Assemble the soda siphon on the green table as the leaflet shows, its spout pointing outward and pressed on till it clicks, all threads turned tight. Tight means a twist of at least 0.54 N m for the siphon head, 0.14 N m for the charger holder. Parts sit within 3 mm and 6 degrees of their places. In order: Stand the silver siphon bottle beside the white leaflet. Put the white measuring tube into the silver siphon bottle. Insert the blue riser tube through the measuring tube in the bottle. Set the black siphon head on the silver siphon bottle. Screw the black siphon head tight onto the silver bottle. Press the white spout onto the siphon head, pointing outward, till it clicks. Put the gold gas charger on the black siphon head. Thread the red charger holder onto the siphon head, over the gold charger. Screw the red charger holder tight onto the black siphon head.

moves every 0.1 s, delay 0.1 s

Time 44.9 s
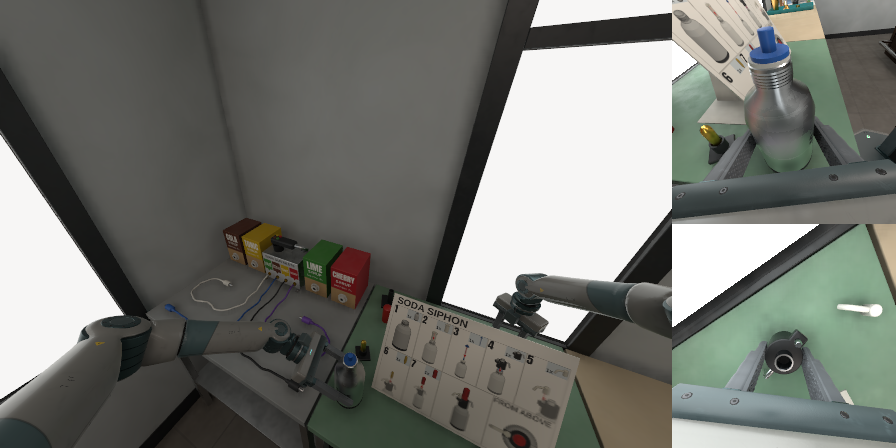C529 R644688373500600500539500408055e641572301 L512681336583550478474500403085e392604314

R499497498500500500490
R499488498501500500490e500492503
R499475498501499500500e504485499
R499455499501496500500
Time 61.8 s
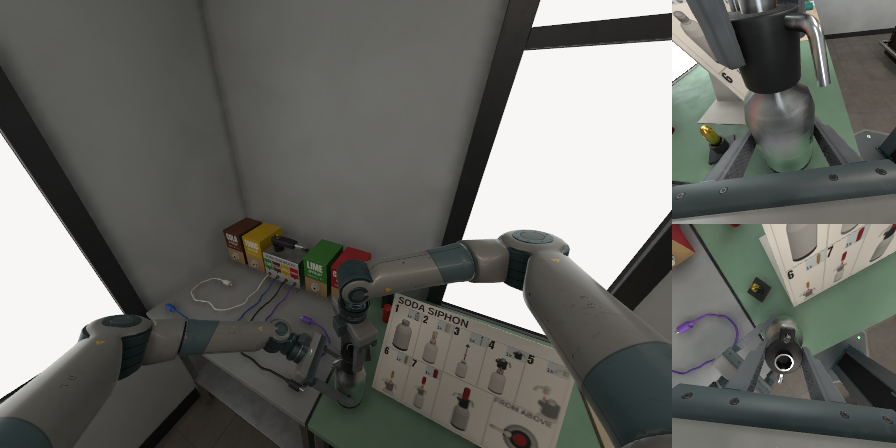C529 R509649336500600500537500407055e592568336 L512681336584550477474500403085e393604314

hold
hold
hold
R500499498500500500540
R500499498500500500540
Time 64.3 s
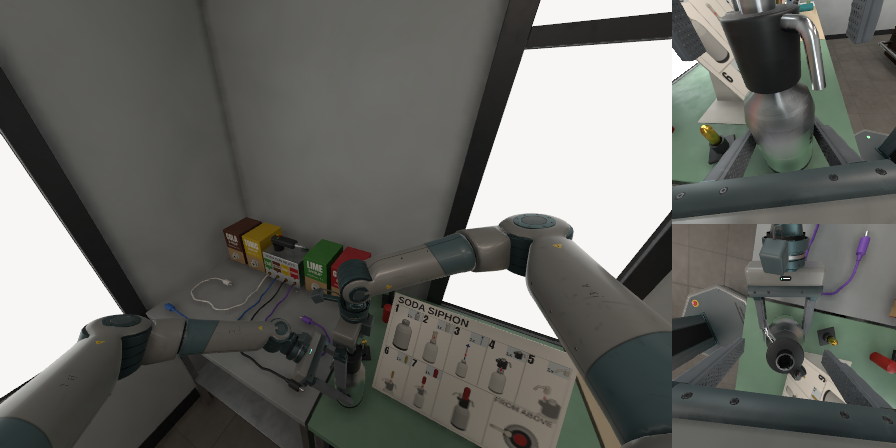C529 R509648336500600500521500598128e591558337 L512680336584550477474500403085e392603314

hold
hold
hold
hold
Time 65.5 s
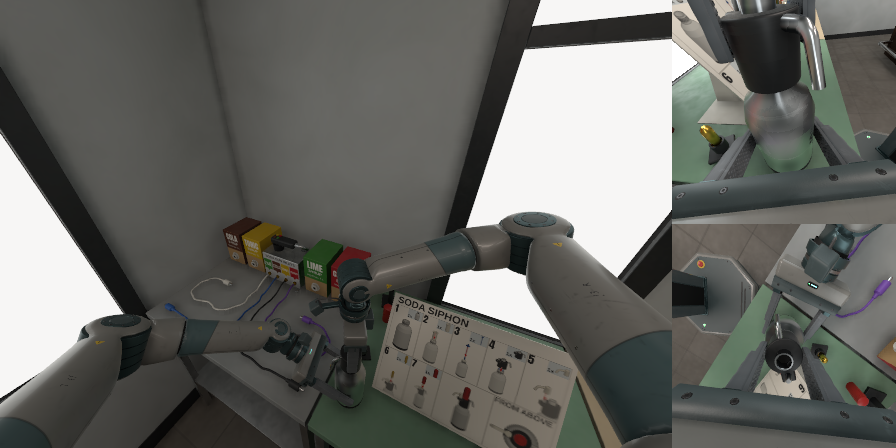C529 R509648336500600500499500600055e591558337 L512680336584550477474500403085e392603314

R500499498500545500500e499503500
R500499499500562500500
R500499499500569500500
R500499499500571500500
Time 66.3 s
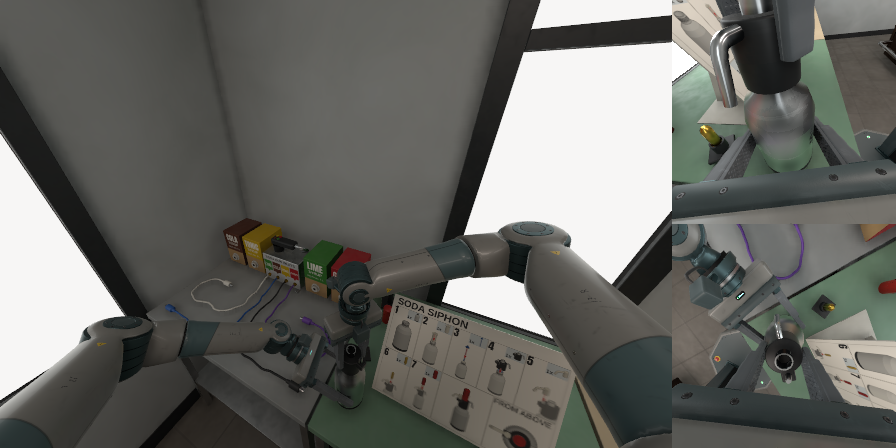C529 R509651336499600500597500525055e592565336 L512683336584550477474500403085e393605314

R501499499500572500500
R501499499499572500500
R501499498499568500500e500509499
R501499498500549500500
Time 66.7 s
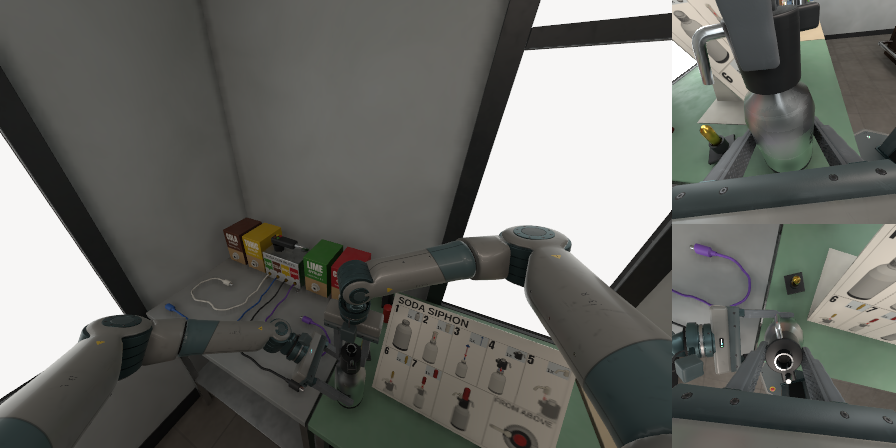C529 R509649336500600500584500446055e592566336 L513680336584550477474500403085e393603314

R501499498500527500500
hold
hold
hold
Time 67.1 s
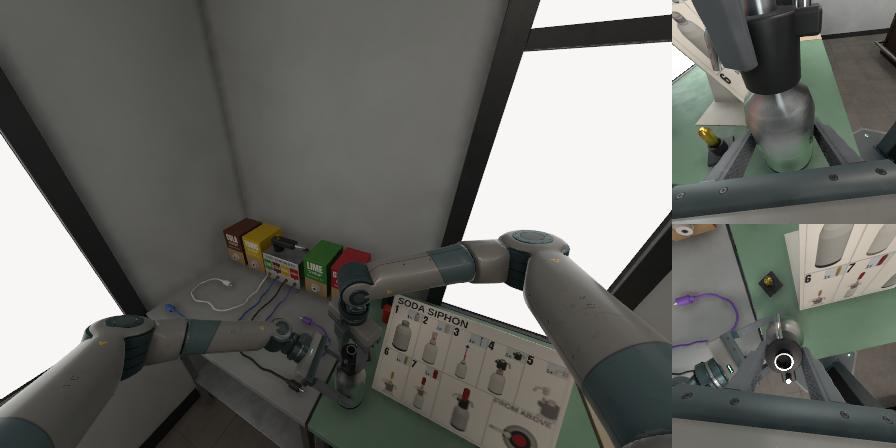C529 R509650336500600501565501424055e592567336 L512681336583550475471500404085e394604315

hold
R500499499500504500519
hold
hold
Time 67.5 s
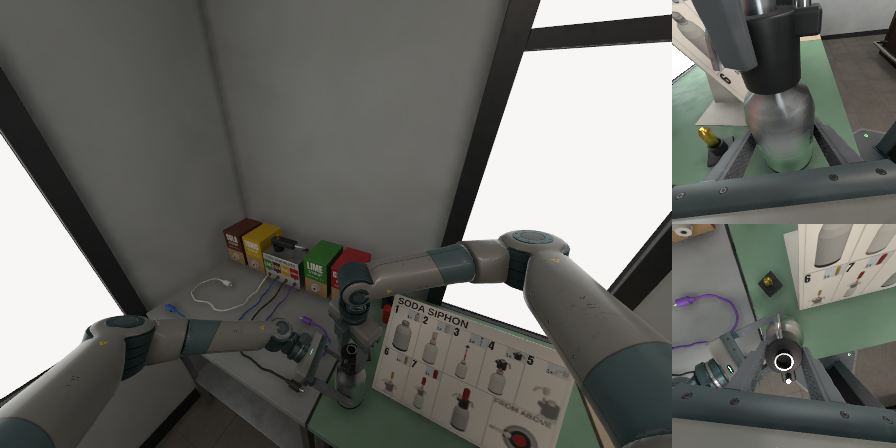C529 R509650336500600501563501423074e592567336 L512681336584550477473500404085e393604314

hold
hold
hold
R500493498
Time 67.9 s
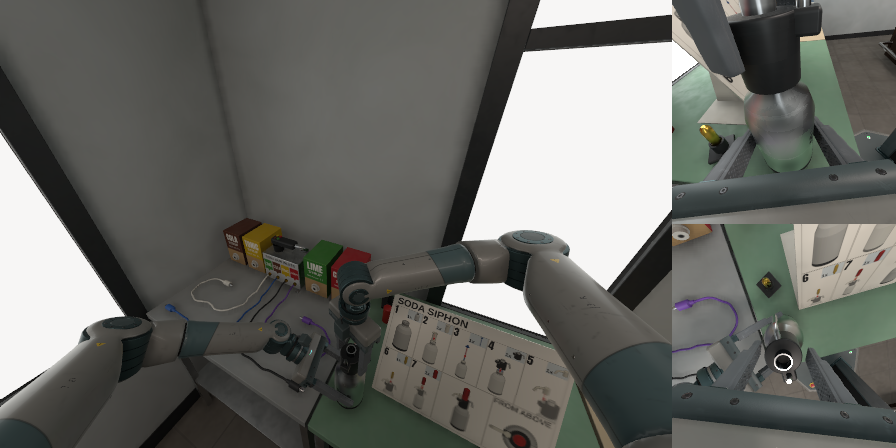C529 R509650336500600500562500421074e592568336 L512681336584550478474500403085e393604314

R500483498
R501466499
R502448499e503467500 Le502501501
R511436500500499500500e511459496
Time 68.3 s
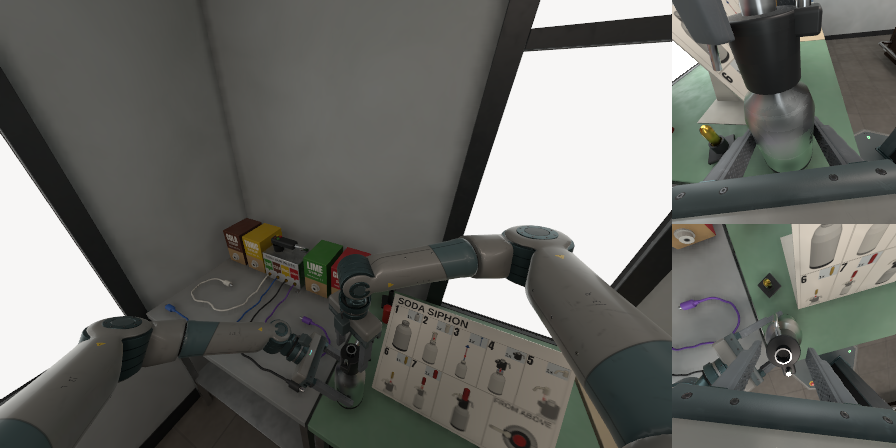C529 R509641336500600501562501421074e593562336 L512681336584550477474500403085e393604314

R524432501499497500500e526455489
R542439502499495500500e541465481
R558452503499494500500e555475472
R570466504500491500500e565486464
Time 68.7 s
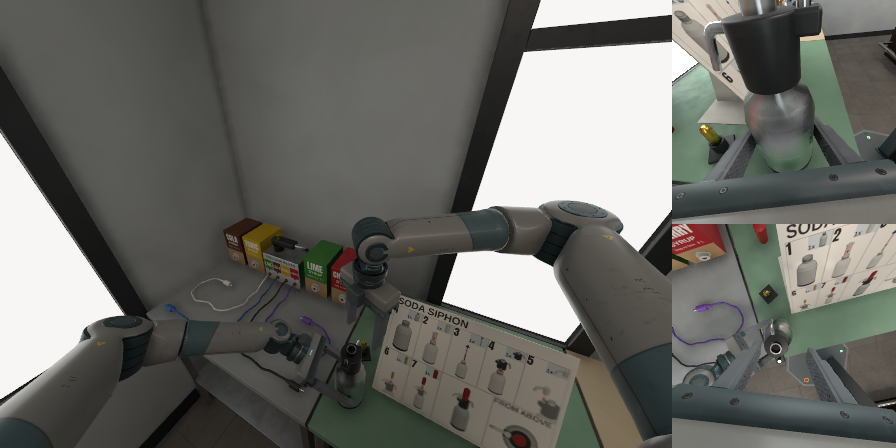C529 R520620338500600500565500424074e605549331 L513681336584550477474500403085e393604314

R576479505500489500500
R579489505499486500500
R580496506499484499500
R581501506499482499500
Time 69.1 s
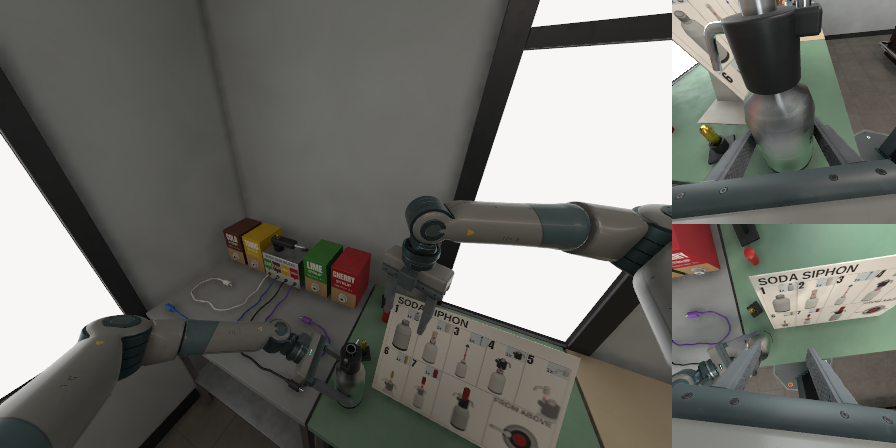C529 R546615340499600500576501435074e628548316 L512681336584550477474500403085e392604314

R581503505500481499500e553509447
R580504505500481500500
R580505505500480500500
R580505506499480500500
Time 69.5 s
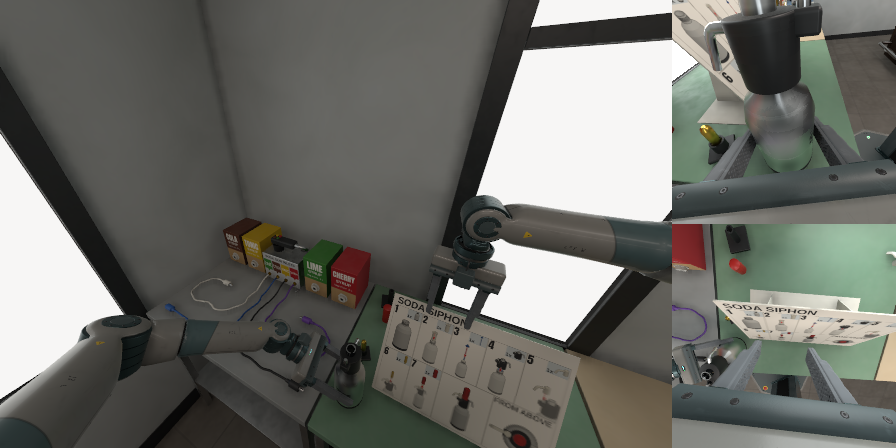C529 R573616342498600499588501453074e645552297 L512681336584550477474500403085e392604314

R581505506499480499500
R580505506499480499500
R580504505500480499500e521504459
R580504505500480499500
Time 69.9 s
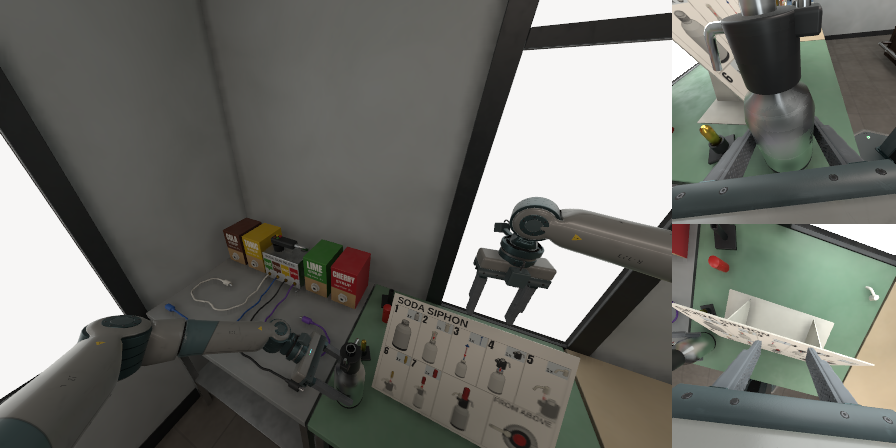C529 R600618345499600497597501474074e655555281 L512681336584550477474500403085e392604314

R580504505500480499500
R580505505500480499500
R580505506500480499500
R580507506500479499500
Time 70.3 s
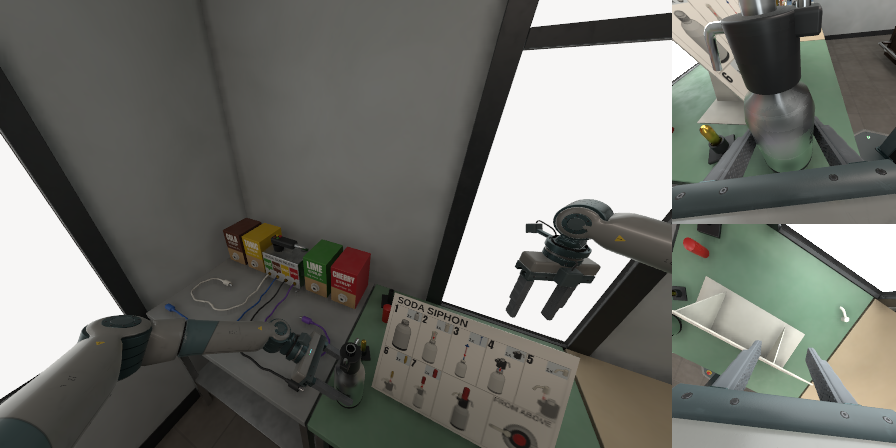C529 R626620347499600497600501497074e659556270 L512681336584550477474500403085e392604315

R579510506500479499500
R578515505500480499500
R576522506500480499500e499503502
R571532506500480499500e499505507
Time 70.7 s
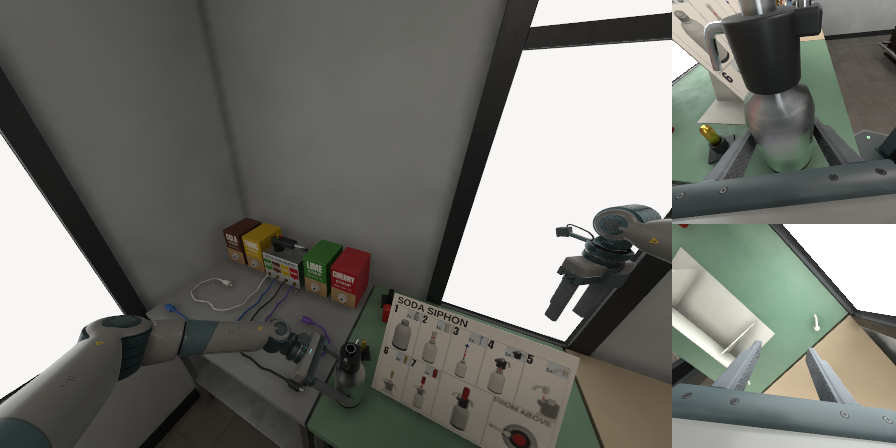C529 R653625350500600496598501520074e661558267 L512681336584550477474500403085e392604315

R565542505500481498500e497506513
R554554504500482498500
R541563504500484498500
R527572503500487498500
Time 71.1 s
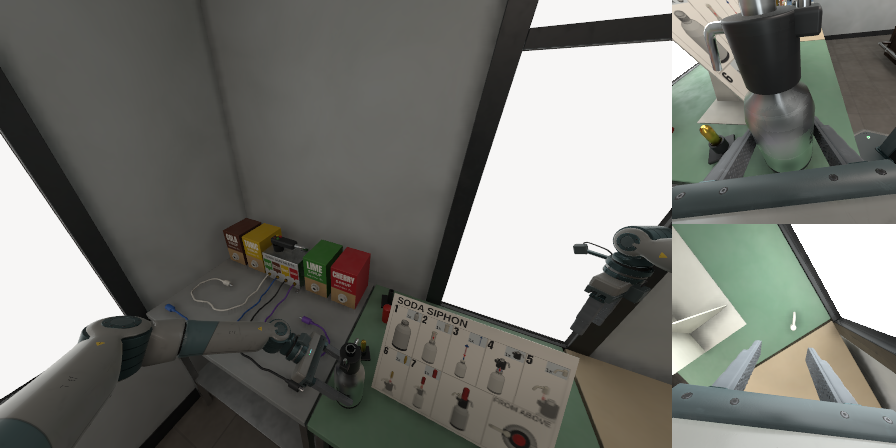C529 R673642351501600495592501540074e659561271 L512681336584550477474500403085e392604314

R514577502501489499500
R505579500501492499500
R500578500501494499500
R498568499
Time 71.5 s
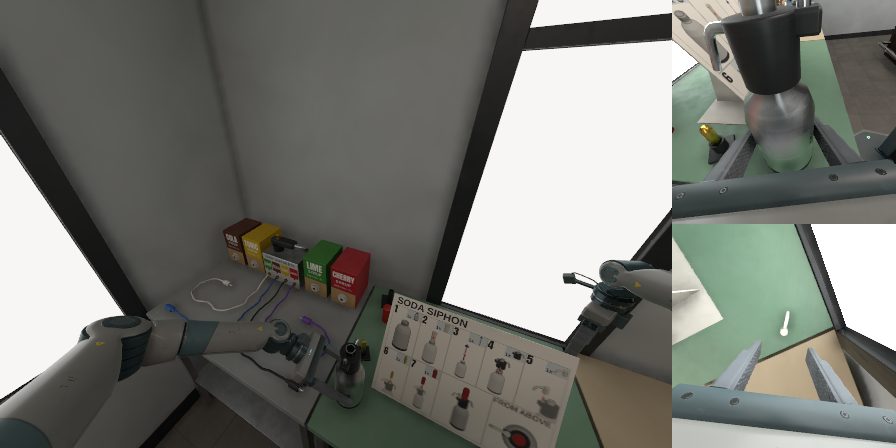C529 R677668352502600495587501549074e656570277 L512681336584550477474500403085e392604314

R498554499501498499500
R498535499
R499518499
hold
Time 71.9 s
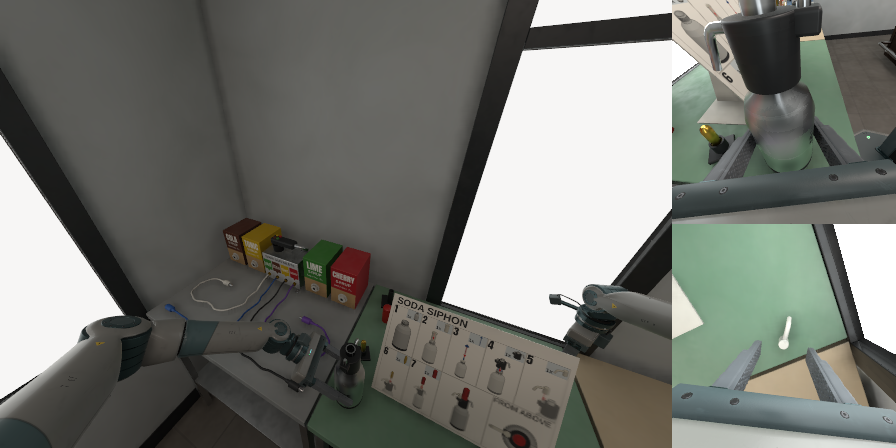C529 R676683352503600495586500550074e653576281 L512681336584550477474500403085e392604314

hold
R499499499500500500500
hold
hold
R499507498500503500474
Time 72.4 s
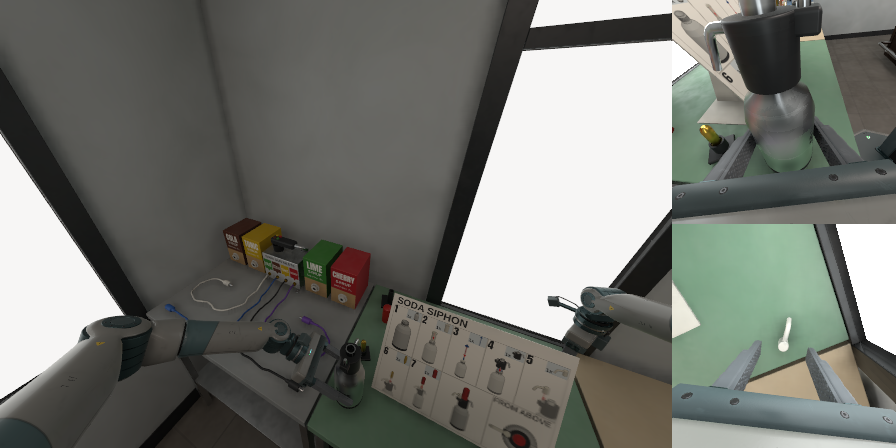C529 R677683352503600495586500550074e653577281 L512681336584550477474500403085e392604314

R499516498500506500500
R498523498501507500500
R499522499501507500500
R499515498
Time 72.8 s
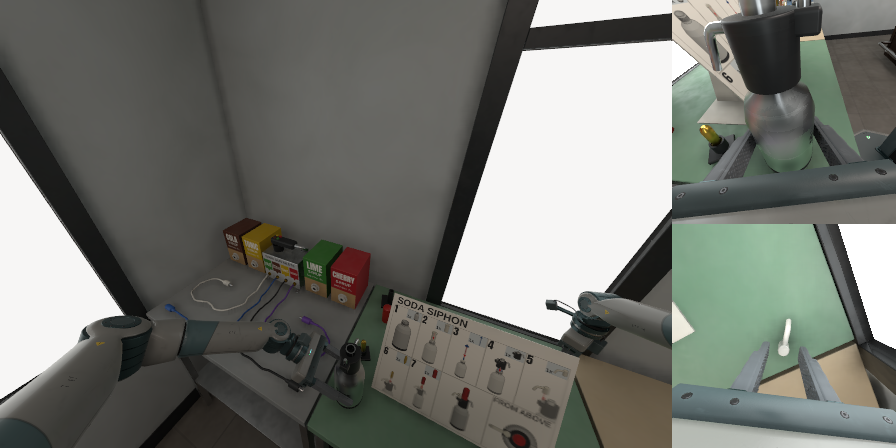C529 R676690351502600496590500544048e651580283 L512681336584550477474500403085e392604314

R499506499500503500500
hold
hold
hold
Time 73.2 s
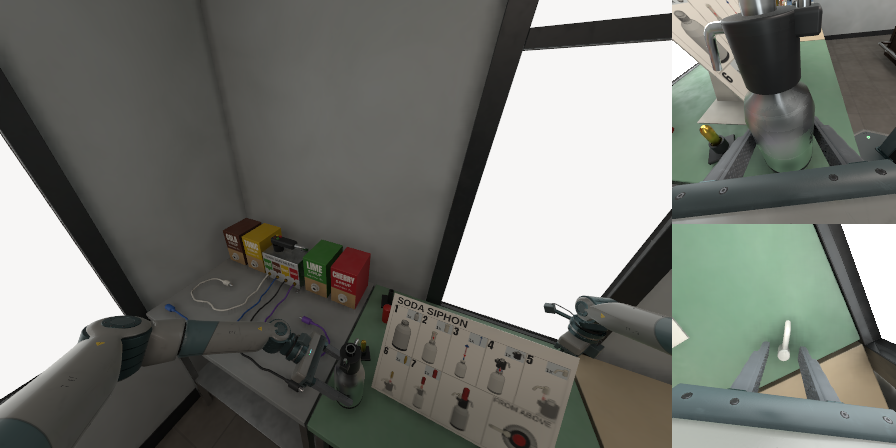C529 R676692352502600495591500542048e651582284 L512681336584550477474500403085e392604314

hold
hold
hold
R498498499
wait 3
R499498498501500500460
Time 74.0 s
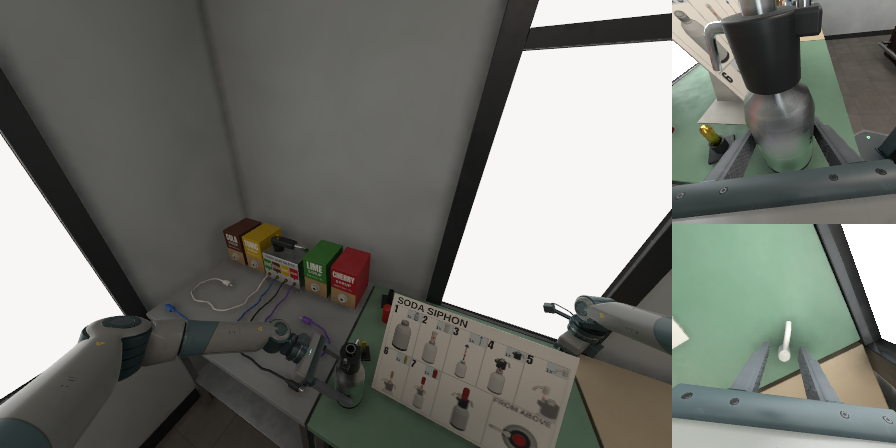C529 R676692352502600495591500542048e651582284 L512681336584550477474500403085e392604314

R499498498501500500460
R499498498500500500460
R499498499500500500482
R499497499e497497506
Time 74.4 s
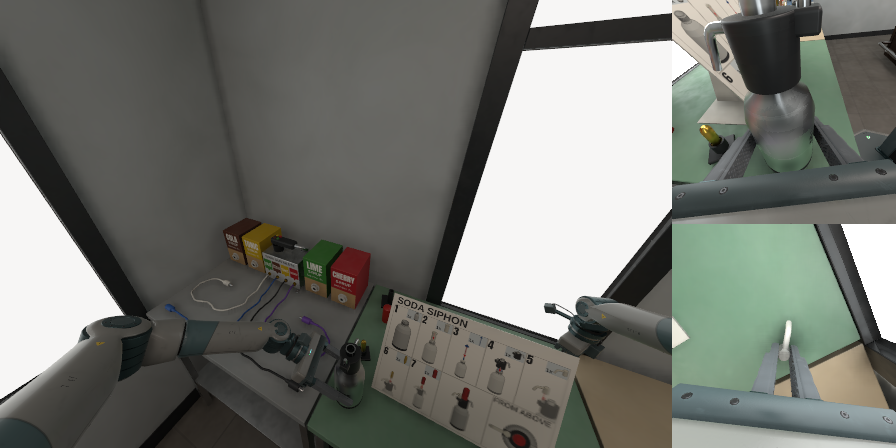C529 R676692351502600496591500542018e651581284 L512681336584550477474500403085e392604314

R499488499e501493502
R499475499
R499455499500498500500
R500439498500497500500
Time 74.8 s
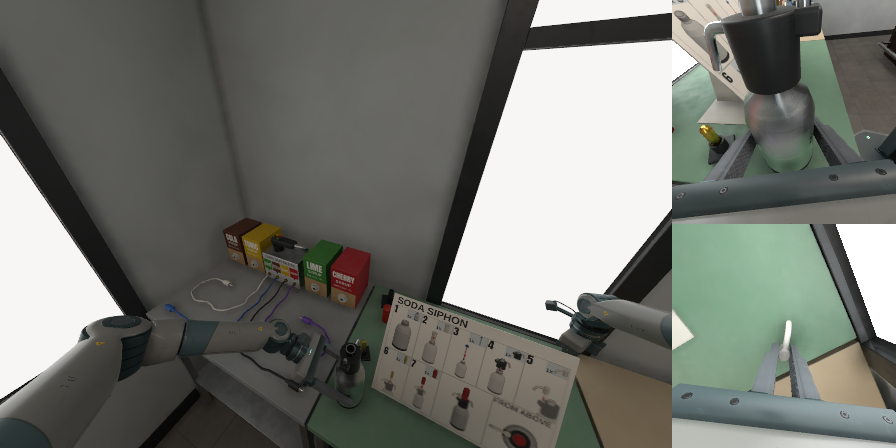C529 R676685351502600496590500543018e653577282 L512681336584550477474500403085e392604314

R499426499500494500500
R499421499500491500500
R499418499500487501500
R499418498499484501500
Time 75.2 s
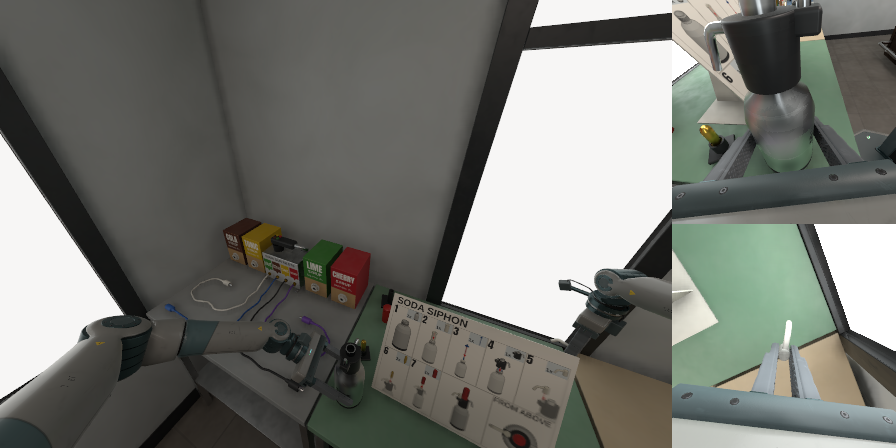C529 R676660352502600497586500551018e658567274 L512681336584550477474500403085e392604315

R495418498500480501500
R489420497500477500500
R476425496500475500500
R462431494500473500500e502483492
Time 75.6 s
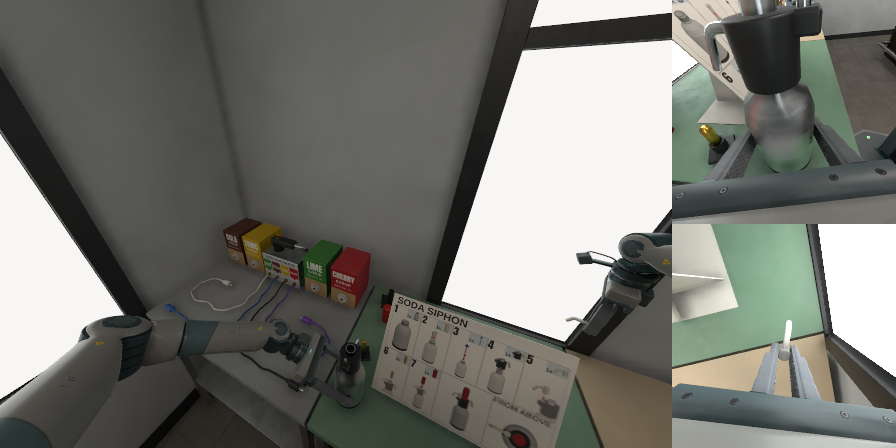C529 R673634351503600498571500570018e660560268 L512681336584550477474500403085e392604315

R447444493499471500500
R435457491499470501500
R426472490499470501500
R421482489499470501500
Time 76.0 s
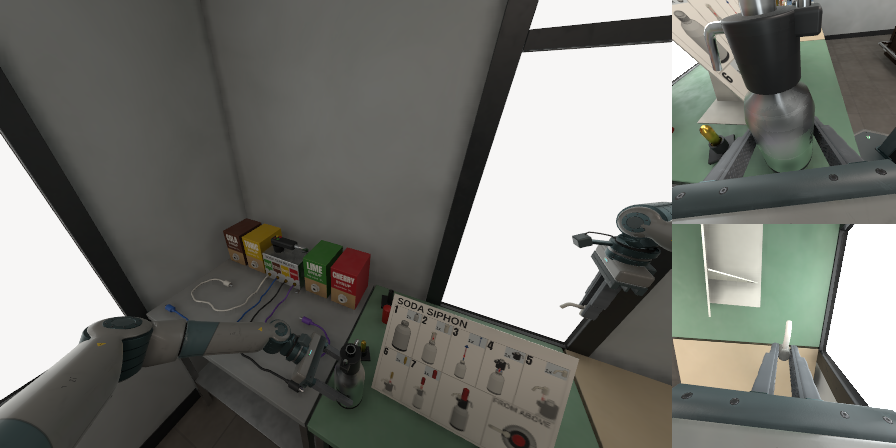C529 R654619349504600499544499590018e661557265 L512682336584550477474500403085e392604314

R418491488499470501500
R417497489500470502500e495497515 Le502501501
R416502488499471502500e493498521
R416505488499471502500e491497526
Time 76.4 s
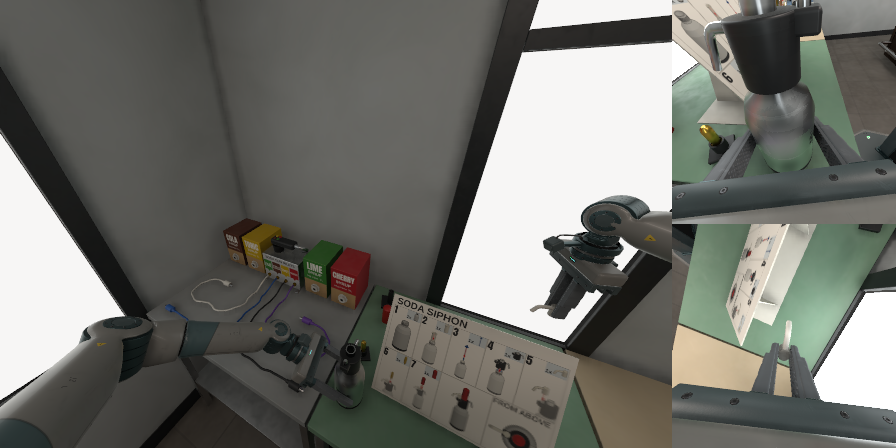C529 R628617346504600500511499599018e660556268 L512681336584550477474500403085e392604315

R416506488499470502500e488498532
R416507489499470502500e486497536
R416507489499470502500e482498542
R416507488499470502500e477496547
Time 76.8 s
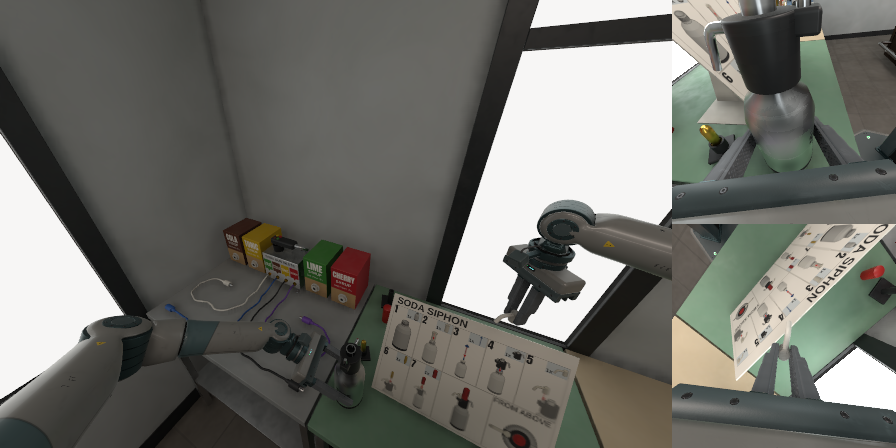C529 R601618342503600501477500597018e656555279 L512681336584550477474500403085e392604315

R416507488499470502500
R417507488499471501500
R417506488500471501500
R418506488500471501500
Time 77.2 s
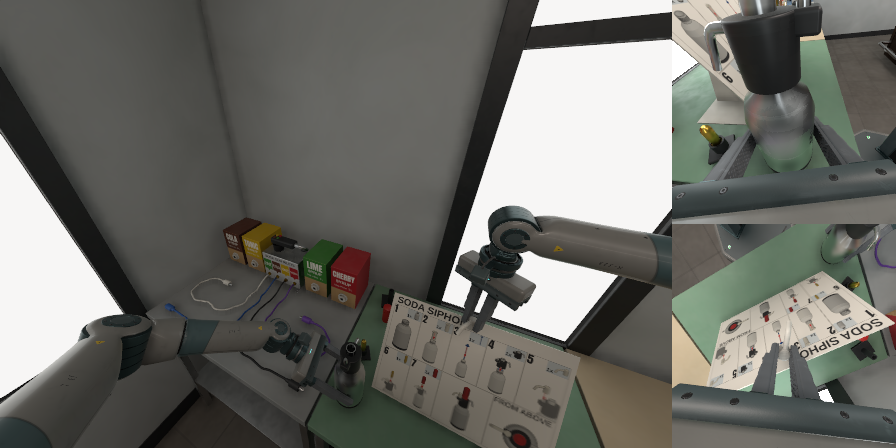C529 R574620339502600501446501584018e646553296 L512680336584550477474500403085e392603315

R418506488499472501500e450501560
R418507488499474501500e445501559
R418507488499477501500e439499557
R418508487500480501500
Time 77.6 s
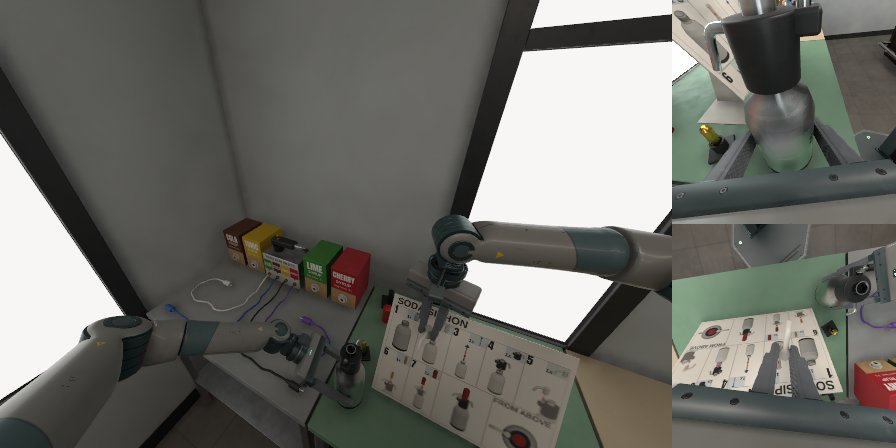C529 R547623335502600500423501564018e628554316 L512681336584550477474500403085e393604314

R419508488500483501500
R420509488500486501500
R422512488500490501500
R427515489500493501500e430510532
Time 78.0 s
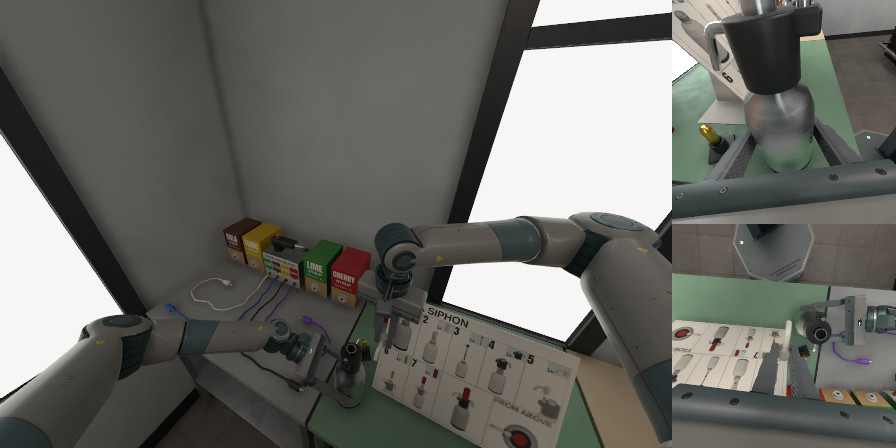C529 R521626332501600500413501549018e604555332 L512681336584550477474500403085e393603314

R444519491
R464520494
R483515496
hold
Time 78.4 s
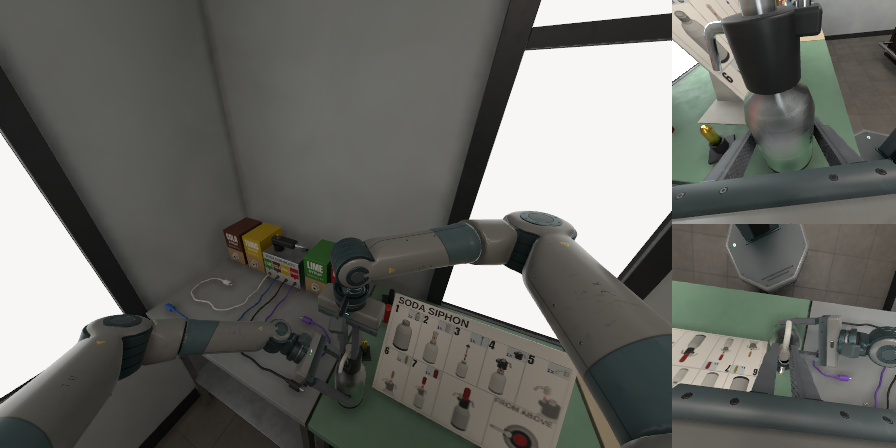C529 R506632329501600500411501546018e589559337 L513681336584550477474500403085e393603314

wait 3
R500499499
hold
R501500499
hold
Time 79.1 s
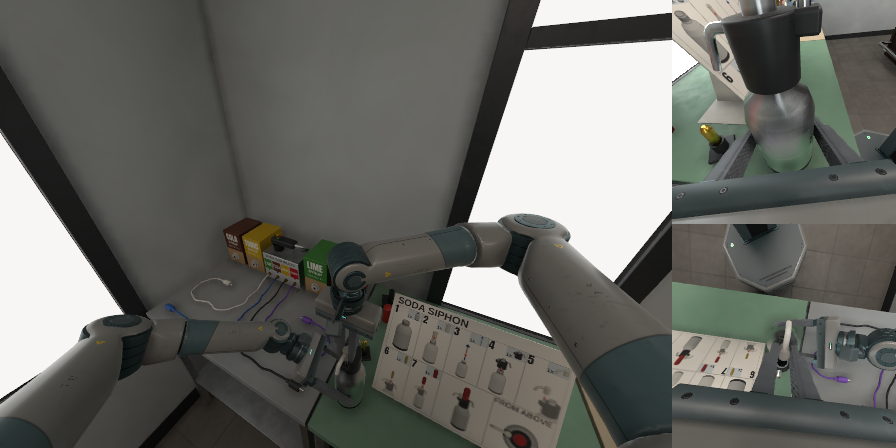C529 R505633329501600500411500546018e589559337 L512681336584550477474500403085e393603314

hold
R501504500500499500500
R501509500500498500500
R501513500
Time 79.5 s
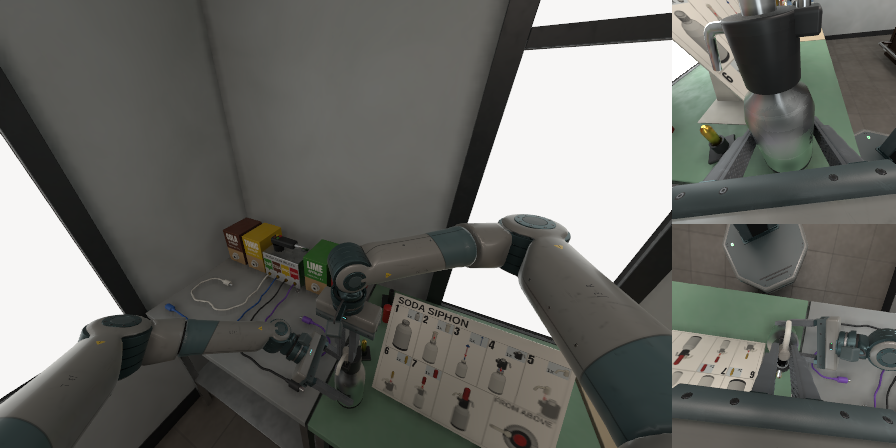C529 R505634330501600500411500546018e589560337 L512681336584550477474500403085e393603314

R500514499
R500513499501499500500
R500512499
R501512499
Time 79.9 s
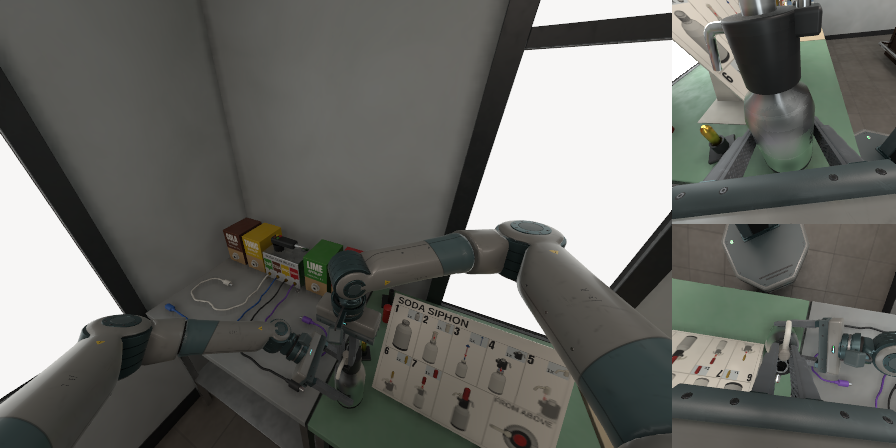C529 R505639330500600501410500544018e589564337 L512681336584550478474500403085e393603314

R501512499
R501512499
R501516499
R501516499
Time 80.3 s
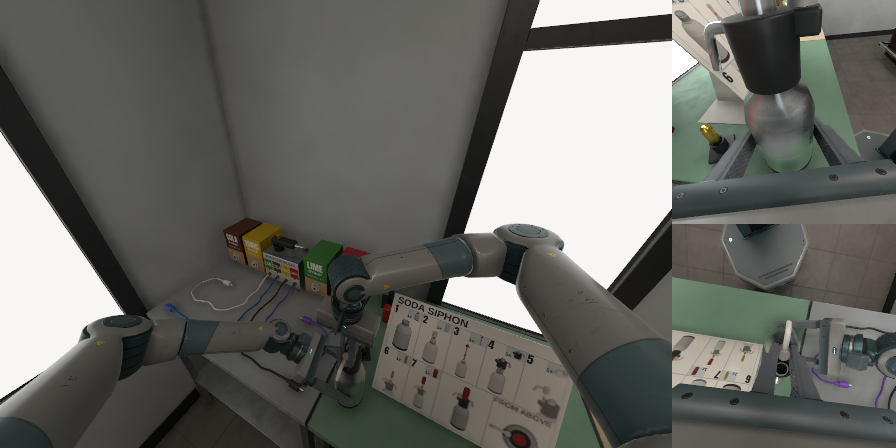C529 R505641330500600501410500544018e589565338 L512681337584550478474500403085e393604315

hold
hold
hold
hold
R501508499
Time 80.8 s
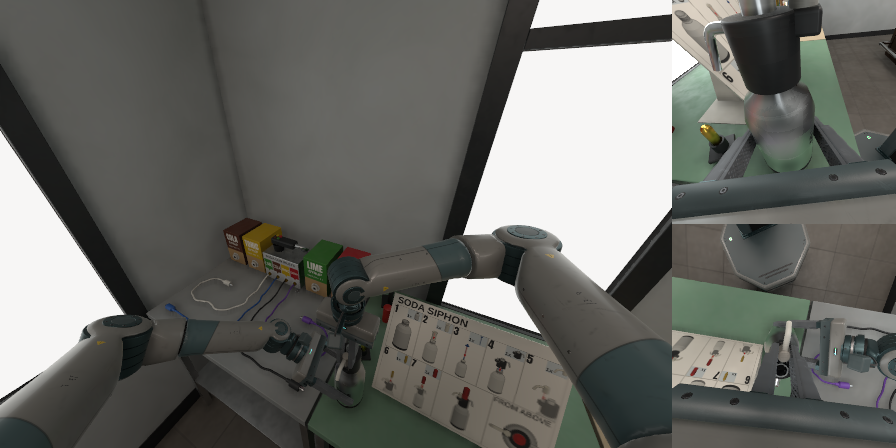C529 R505642331500600501410500544018e589566338 L512681337584550478474500403085e393604315

R501504499
R501500499
R500497499
hold
R500496499
hold
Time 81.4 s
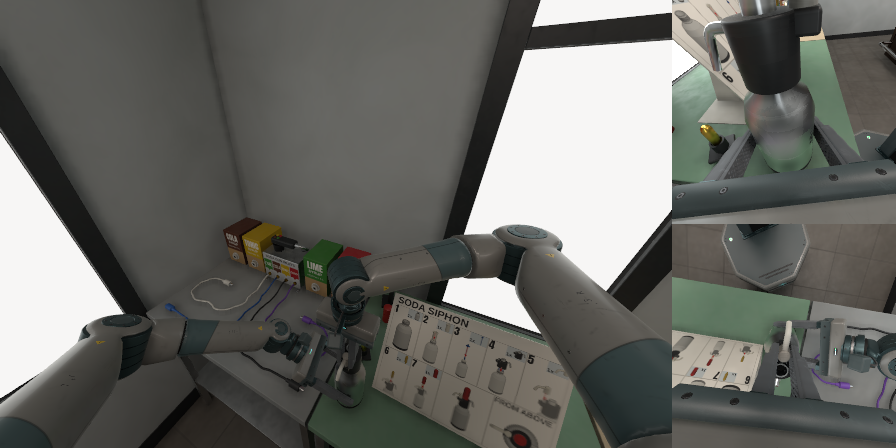C529 R505641330500600501410500544018e589565337 L512680336584550477474500403085e393603314

hold
R500499498
hold
hold
hold
